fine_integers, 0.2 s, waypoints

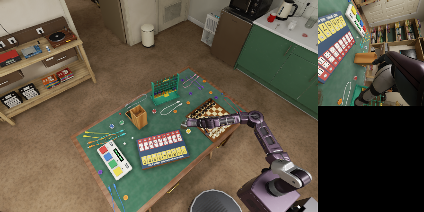R 634 -24 323, 54 -22 -81, 45 89 6, 61, tips 13 -11 103, 13 89 104, 5 36 63, -9 34 55, -18 32 50. Base. Camera 197 528 1472, 49 -33 -81, -55 -83 0
63373,-2376,32290,6067,24496,-1121,6064,1270,-1061,10321,1292,8879,10390,515,3648,6252,-860,3397,5548,-1834,3248,5047,0,0,0

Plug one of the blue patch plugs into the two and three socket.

64290,2075,34909,4740,23832,-1441,6075,1252,-1034,10329,1283,8894,10416,484,3626,6285,-863,3411,5541,-1810,3236,5061,0,-1,0
